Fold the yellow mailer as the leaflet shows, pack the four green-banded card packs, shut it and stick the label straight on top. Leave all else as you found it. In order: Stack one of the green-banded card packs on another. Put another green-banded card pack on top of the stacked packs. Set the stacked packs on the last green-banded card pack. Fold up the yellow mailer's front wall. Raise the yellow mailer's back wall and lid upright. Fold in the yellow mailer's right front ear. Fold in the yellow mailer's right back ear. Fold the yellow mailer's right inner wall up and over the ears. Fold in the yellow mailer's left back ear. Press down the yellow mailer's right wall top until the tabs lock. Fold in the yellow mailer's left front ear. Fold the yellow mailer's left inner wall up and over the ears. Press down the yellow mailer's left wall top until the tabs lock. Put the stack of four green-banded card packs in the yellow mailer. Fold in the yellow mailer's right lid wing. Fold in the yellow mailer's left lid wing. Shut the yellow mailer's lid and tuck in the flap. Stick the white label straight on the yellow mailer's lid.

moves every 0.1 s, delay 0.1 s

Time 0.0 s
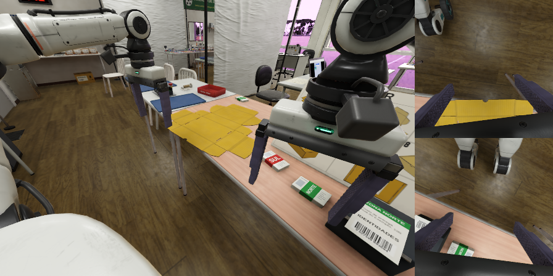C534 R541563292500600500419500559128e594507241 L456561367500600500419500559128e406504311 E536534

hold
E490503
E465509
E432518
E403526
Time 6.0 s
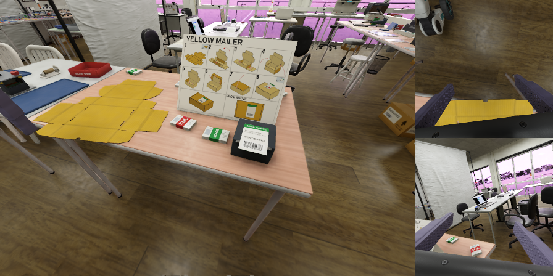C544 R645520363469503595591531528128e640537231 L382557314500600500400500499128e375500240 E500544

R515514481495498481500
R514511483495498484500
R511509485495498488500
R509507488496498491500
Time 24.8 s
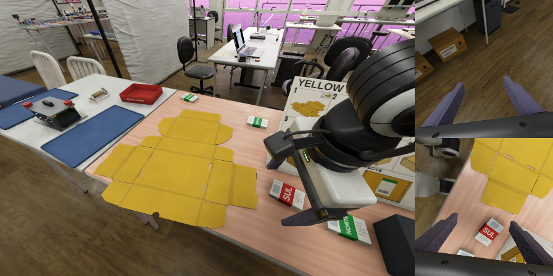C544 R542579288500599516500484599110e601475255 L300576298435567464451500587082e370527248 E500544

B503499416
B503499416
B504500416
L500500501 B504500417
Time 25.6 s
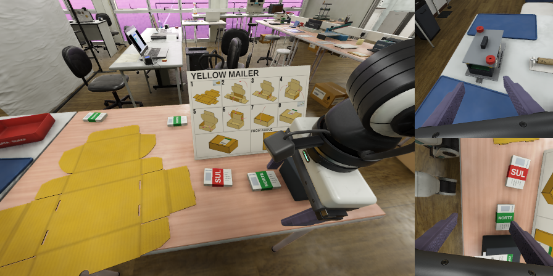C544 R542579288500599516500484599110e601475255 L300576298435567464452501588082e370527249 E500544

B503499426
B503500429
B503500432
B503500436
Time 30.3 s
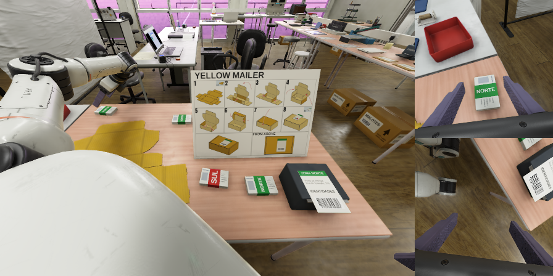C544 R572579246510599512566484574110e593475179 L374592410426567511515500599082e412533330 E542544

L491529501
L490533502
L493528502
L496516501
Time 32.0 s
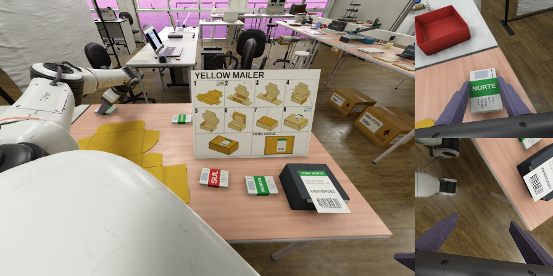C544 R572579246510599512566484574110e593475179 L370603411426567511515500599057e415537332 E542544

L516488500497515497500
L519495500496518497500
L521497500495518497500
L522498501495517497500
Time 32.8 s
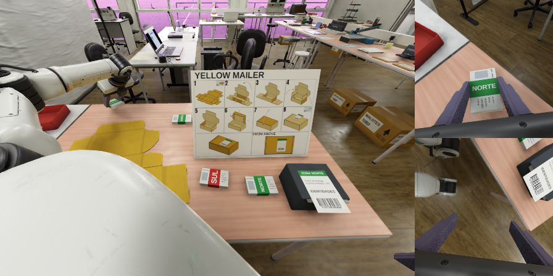C544 R572579246510599512566484574110e593475179 L386595411444576534558507581057e398537318 E542544

L522498500495518497500
L522497501495518496500
L522497501496517496500e496506493
L522497500496517496500e496508494
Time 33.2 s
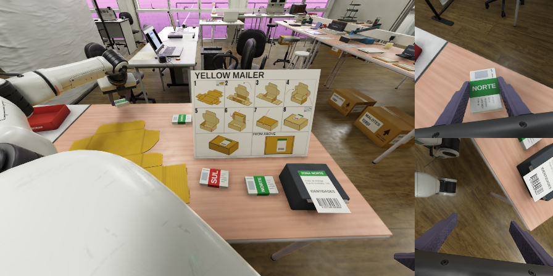C544 R572579246510599512566484574110e593475179 L396594412459581542579509561057e394538314 E542544

L522498500496518496500e496505495
L521498500496518497500
L521497500495518497500
L522497500495518496500
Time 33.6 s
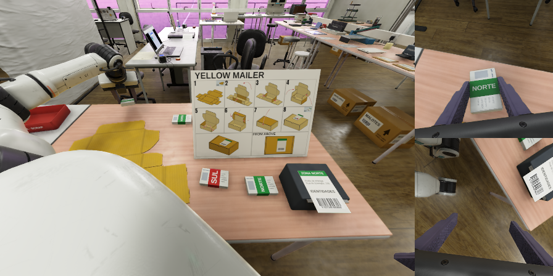C544 R572579246510599512566484574110e593475179 L406593412475585546592507537057e393540312 E542544

L522497501496518496500
L521497500496518496500
L522497499496517496500
L522497497497517497500
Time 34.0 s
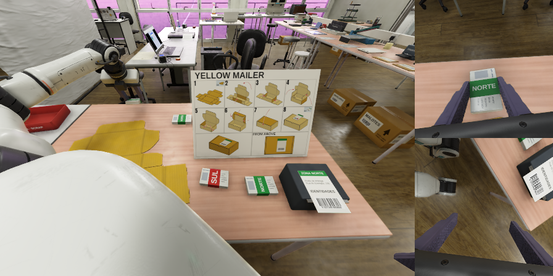C544 R572579246510599512566484574110e593475179 L415592412493590544599503510057e393540312 E542544

L522498496499518497500
L522499495501518496500
L523499494503518496500
L524499493504518496500
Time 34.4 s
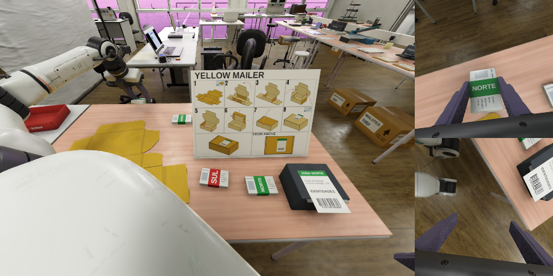C544 R572579246510599512566484574110e593475179 L425591410509590542599498483057e393540312 E542544

L523499492504517495500e495508492
L523500491504517495500e496510493
L523500491504518496500
L523500491504518496500
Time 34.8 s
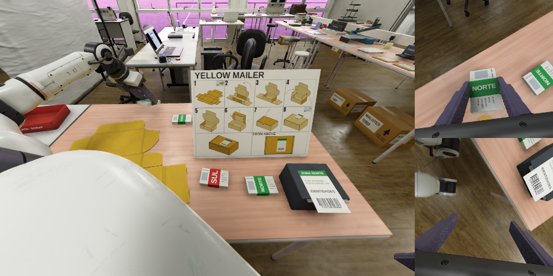C544 R572579246510599512566484574110e593475179 L436591407526586543590494457057e390543309 E542544

L523500492504518495500
L523500491504518496500
L523499491504517496500
L523499491504517496500
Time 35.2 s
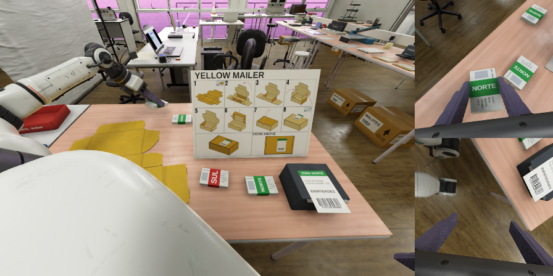C544 R572579246510599512566484574110e593475179 L446591403543582539574492433057e390544307 E542544

L523499492504518495500
L523500492504518496500
L523500491505518496500
L523499491505518496500
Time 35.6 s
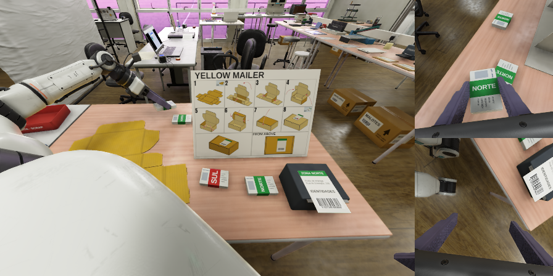C544 R572579246510599512566484574110e593475179 L456591399557576530553493416057e391544309 E542544

L523499492504518496500
L523500492504518496500
L521500492504516496500
L513500495502510497500
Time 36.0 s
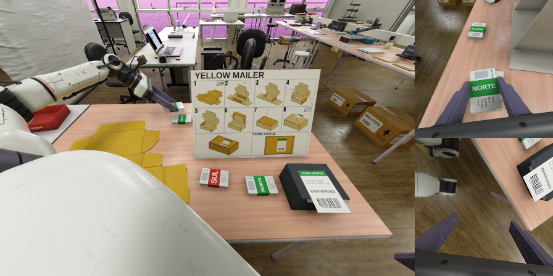C544 R572579246510599512566484574110e592475179 L467591395569571517528496404057e394541313 E542544

hold
hold
hold
L506510497502505499500
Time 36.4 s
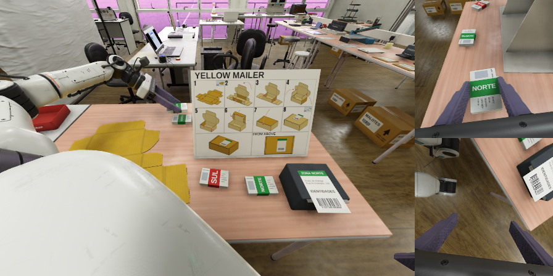C544 R572579246510599512566484574110e593475179 L470591394572569512519498402057e396540316 E542544

L512521495503509498500
L510526496502507499500
L505524498501503500513
L501514499500501500500
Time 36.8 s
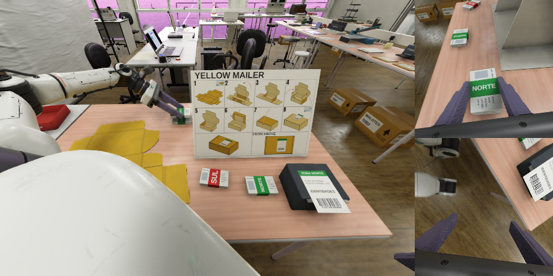C544 R572579246510599512566484574110e592475179 L473598393574567507510500400057e398538319 E542544

hold
L500500500
hold
hold
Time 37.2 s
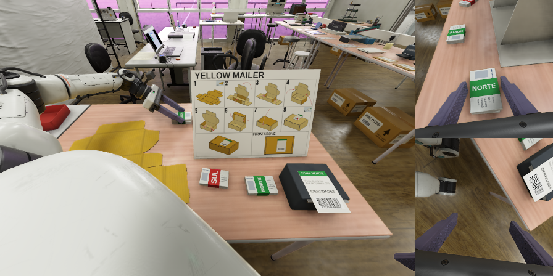C544 R572579246510599512566484574110e593475179 L474602393574567507509500400070e399537320 E542544

hold
L503484501500500500522
L508471504500500499500
L523476511500498498500
L539489518501497497500
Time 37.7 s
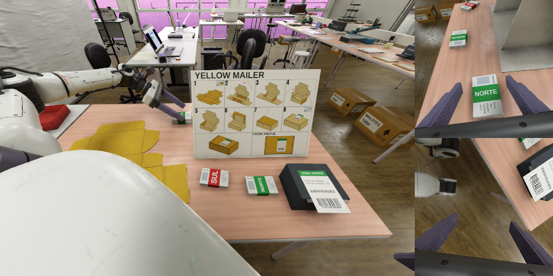C544 R572579246510599512566484574110e593475180 L476596393574567507509500400092e399537320 E542544

L546497521501497496500e526491523
L546499522501496495500e528495522
L546498522501496495500
L547498522501496496500
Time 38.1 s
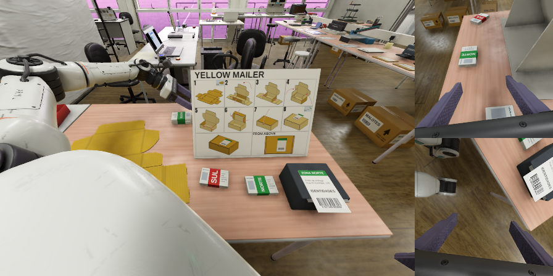C544 R572579246510599512566484574110e592475179 L494592402578562511514500401092e410533329 E542544

L547498522501496496500
L545498521501496496500
L541498520501496496500
L535498517501497497500
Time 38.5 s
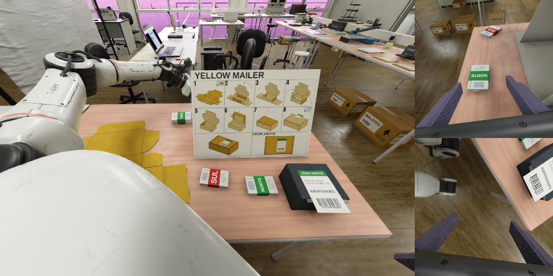C544 R572579246510599512566484574110e592475180 L515592411581557515519500402092e426533337 E542544

L520499509
L506500503501499499500
hold
hold
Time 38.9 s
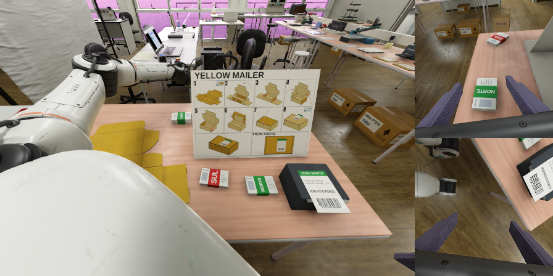C544 R572579246510599512566484574110e592475180 L524592416582555518521500402092e434535340 E542544

L504508501500501500497
L509517502500502500500
L511524502500502500500
L510525502500502500500
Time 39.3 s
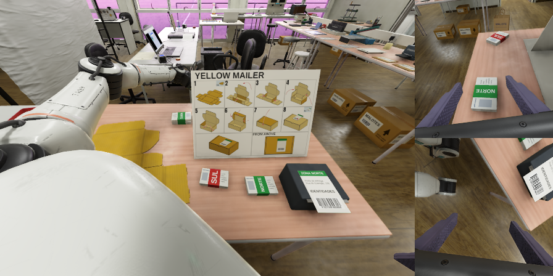C544 R572579246510599512566484574110e593475180 L526595416582554517520500402089e438538341 E542544

L508522502
L507517501
L503510501
hold
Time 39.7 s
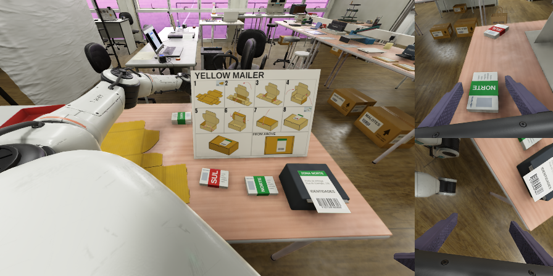C544 R572579246510599512566484574110e592475179 L530605417583554515518500402089e445544341 E542544

hold
L500500500500500500465
hold
hold
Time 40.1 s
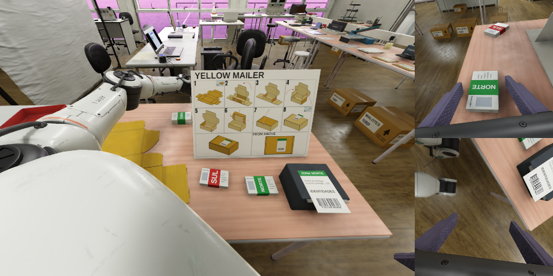C544 R572579246510599512566484574110e593475179 L530606417583554515518500402089e446545341 E542544

hold
hold
hold
hold
L500500500500500500495
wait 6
L493484498
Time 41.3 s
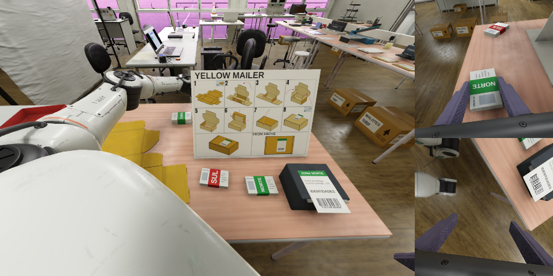C544 R572579246510599512566484574110e593475179 L530606417583554515518500402057e446545341 E542544

L483470495e473476499
L468467491500502500500e464474494
L458473485
L453480482499503500500
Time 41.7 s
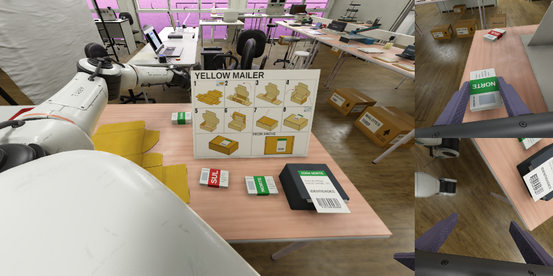C544 R572579246510599512566484574110e592475180 L520595414582555515517501401057e436537340 E542544

L451487479499504500500
L451492477500504499500
L451495476500503499500
L451497476500503500500
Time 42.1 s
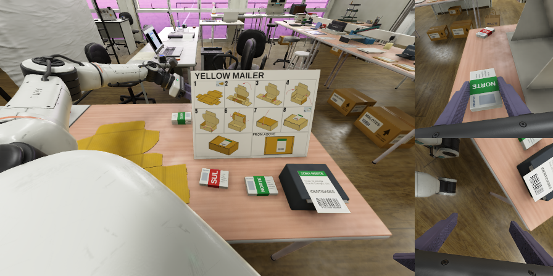C544 R572580246510599512566484574110e593475180 L499590405583554511513500401057e415534332 E542544

L451498476500503500500
L452502477499503500500
L457506479499503500500
L475506487
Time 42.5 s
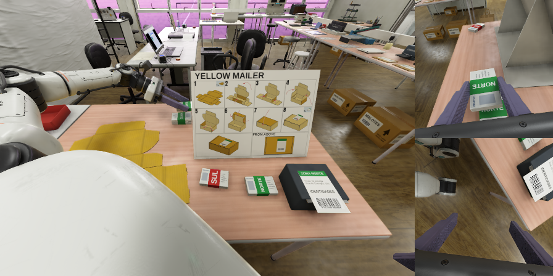C544 R572580246510599512566484574110e593475180 L478590394584554508509500400057e400537320 E542544

L492502496500501500500
hold
hold
L500507500
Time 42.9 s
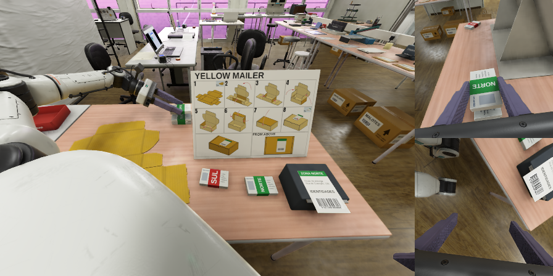C544 R572580246510599512566484574110e593475180 L473591392584554507508500400057e397537317 E542544

L499514500
L499517500
L499516500500500500513
L500509500
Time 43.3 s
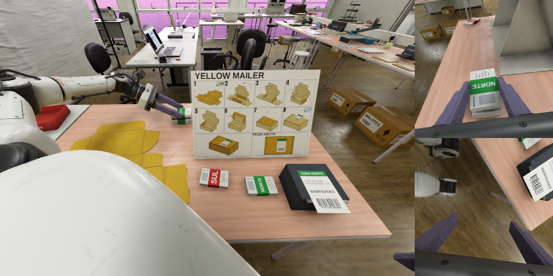C544 R572580246510599512566484574110e593475180 L473597392584554507508500400057e398537318 E542544

hold
L500500500
hold
hold
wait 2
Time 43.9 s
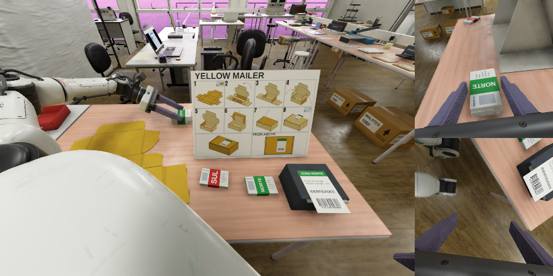C544 R572580246510599512566484574110e593475180 L473598392584554507508500400070e398537319 E542544

L500503499499500507510
L500505499499500514500
L500505500499500517500
L500506501499500517500
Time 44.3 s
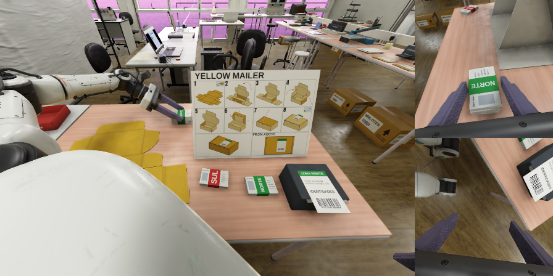C544 R572580246510599512566484574110e593475180 L473600392576565506508500400074e398537319 E542544

L500506501499500517500
L500506500498500517500
L500506499498500517500
L500506500499500517500
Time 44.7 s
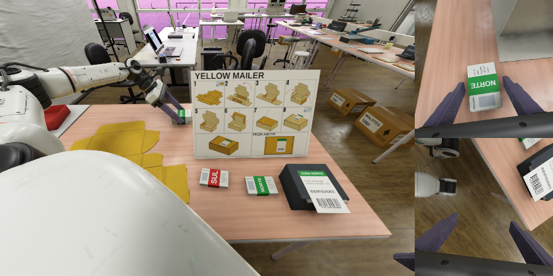C544 R572580246510599512566484574110e593475180 L473602392556582504508500400080e401536322 E542544

L499506500499500517500
Re500501500 L499506500499500516500e517491513
L500509500499500510500
L500511500
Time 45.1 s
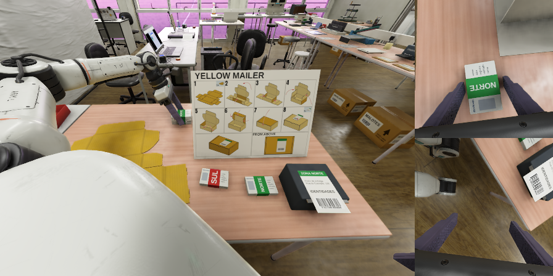C544 R572580246510599512566484574110e592475180 L473605392535594503508500400080e408533327 E542544

L499509500
hold
hold
L500500500500500500470
hold
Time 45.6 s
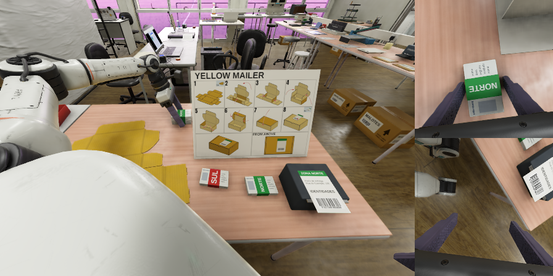C544 R572579246510599512566484574110e593475180 L473608392534594503508500400080e409533328 E542544

hold
hold
hold
hold
hold
L500500500500500500490
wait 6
L500494500
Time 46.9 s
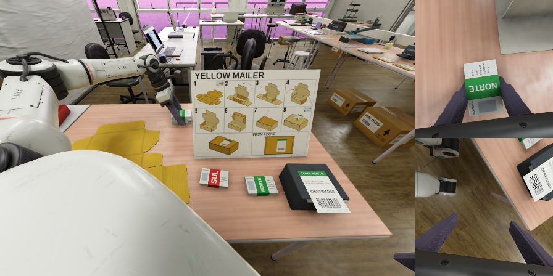C544 R572579246510599512566484574110e593475180 L473608392534594503508500400058e409533328 E542544

L499487500
L495477500
L490472499
L493480499
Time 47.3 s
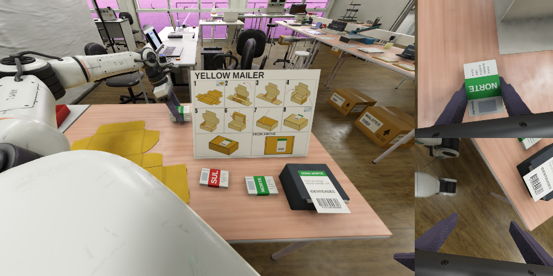C544 R572579246510599512566484574110e593475179 L471601392534594503508500400057e408532327 E542544

L497493500
hold
L501499500
hold
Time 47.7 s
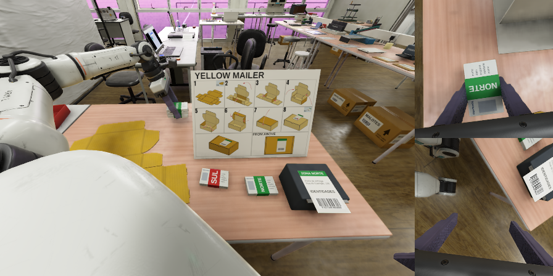C544 R572579246510599512566484574110e593475179 L470598392534594503508500400057e407532326 E542544

hold
L491497486
L481494470
L477491460
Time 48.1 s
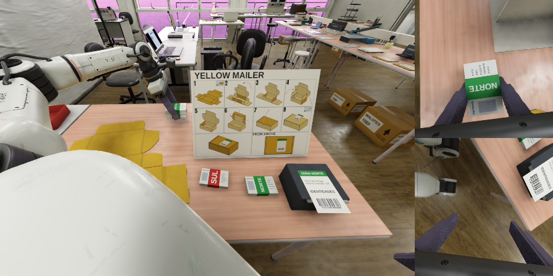C544 R572579246510599512566485574110e592475179 L467597388533594503508500400057e405533324 E542544

L479491454500502499500
L486493450499507500500e476520469
L495494447499513500500e483519474
L503495446499516500500
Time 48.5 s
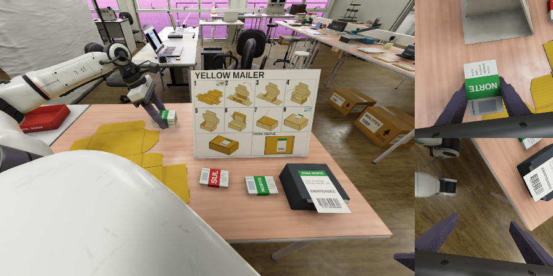C544 R572579246510599512566484574110e593475179 L460594368534594502502501400057e391541310 E542544

L508495447499517500500
L514496448499518500500
L521496450499517500500
L529497455499513500500e503500505
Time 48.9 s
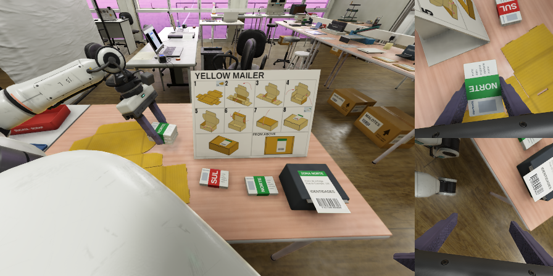C544 R572580246510599512566484574110e593475180 L464592345533594493476501403057e387546302 E542544

L536498460498509500500
L542498467499506500500
L546499472499504499500
L549499476499504499500
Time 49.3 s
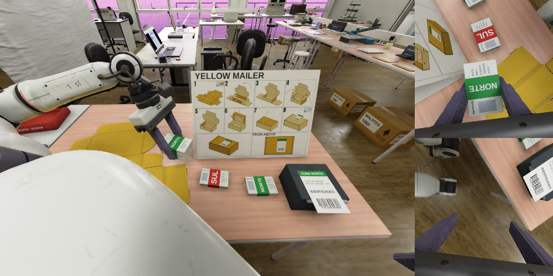C544 R572580246510599512566484574110e593475180 L481592329531594489465500406057e390543307 E542544

L550499478
L551500479500498499500
L551500481500492499500
L552500483499489499500
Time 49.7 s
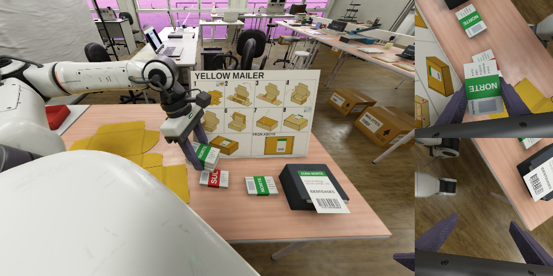C544 R572580246511599512566484574110e592475180 L502592319532594489465500406057e403533323 E542544

L553500484499487499500e555473528
L553500485500486499500e559475524
L553500486500486499500e563478518
L553501485500486499500
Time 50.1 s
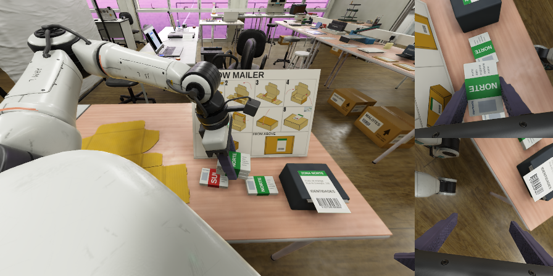C544 R572579246511599512566484573110e592475180 L525592312533594495484500401057e427522336 E542544

L551502486500487499500
L539508489500490499500
L524514494499494499500
L511511498
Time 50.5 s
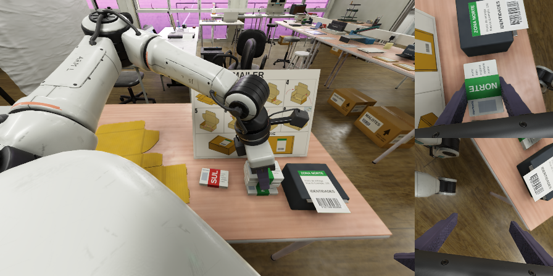C544 R572579246510599512566484574110e592475180 L543595307534594501501500400057e453516340 E542544

L504504499500499499500
hold
L500499500
hold
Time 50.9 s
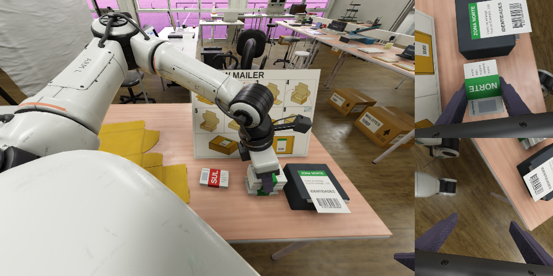C544 R572579246510599512566484574110e593475180 L545598307535594501502500400057e457518340 E542544

hold
hold
L500499501
hold
hold
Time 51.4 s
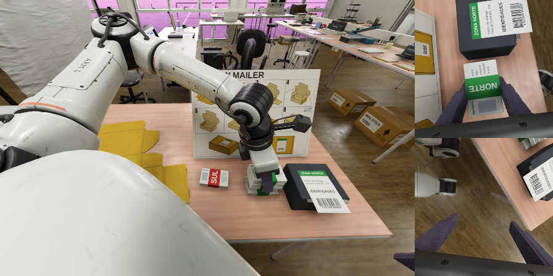C544 R572579246510599512566484574110e593475179 L545597307535594501502500400057e456518340 E542544

hold
L500505500
L500511499
L500514499
L500513499500500500512
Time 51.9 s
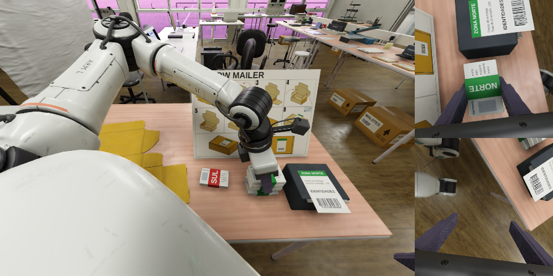C544 R572579246510599512566484574110e593475179 L545600307534594501502500400057e457519341 E542544

L500507499e502500500
hold
L500500500
hold
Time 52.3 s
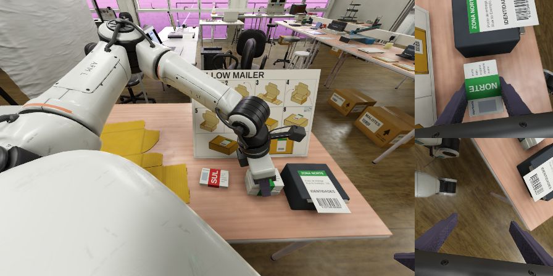C544 R572579246510599512566484574110e593475179 L545604307535594501502500400058e458520341 E542544

hold
hold
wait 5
L500484499
L500466500
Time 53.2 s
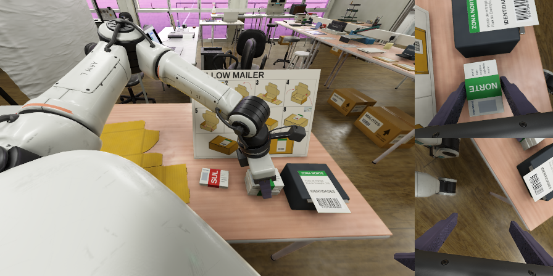C544 R572579246510599512566484574110e593475179 L545603307534594501502500400069e458520341 E542544

L504457503500501499500
L509457507500503498500
L516464512499508495500
L521473516498513492500e488502501
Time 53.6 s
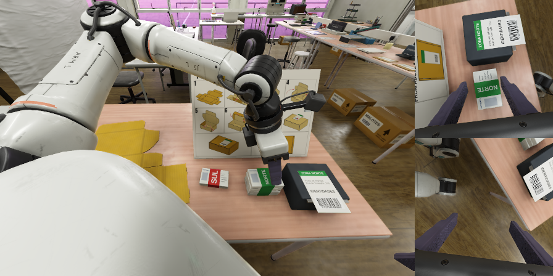C544 R572579246510599512566484574110e593475179 L548585309537593499498500400069e455514339 E542544

L523478518497514490500
L523481518498513490500
L515489511499508494500
hold
